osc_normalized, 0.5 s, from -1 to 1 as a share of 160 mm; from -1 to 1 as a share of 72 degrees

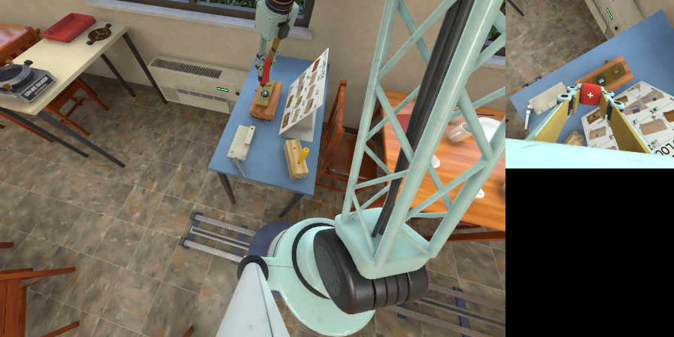R 787 206 299, 16 13 -98, 64 -76 0, 41. Base. Camera 41 214 793, 43 3 -90, 6 -100 0

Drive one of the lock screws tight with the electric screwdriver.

[-0.004, 0.000, -0.121, 0.000, 0.000, 0.000, 0.64, 0.000, 0.000, 0.000]
